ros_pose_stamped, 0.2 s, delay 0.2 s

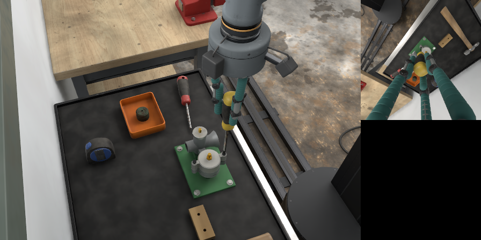R 614 29 1203, 0 1 -100, 10 99 1, 31. Base. Camera 849 457 1775, -18 -60 -78, -95 32 -2
pose: {position: {x: 0.6142, y: 0.0290, z: 1.2026}, orientation: {x: 0.050, y: 0.999, z: 0.005, w: 0.002}}
gripper: {position: 0.0310}
base: {forward: 0.0000, left: 0.0000, turn_left: 0.000}

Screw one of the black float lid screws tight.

pose: {position: {x: 0.6134, y: 0.0310, z: 1.2015}, orientation: {x: 0.504, y: 0.864, z: 0.004, w: 0.002}}
gripper: {position: 0.0003}
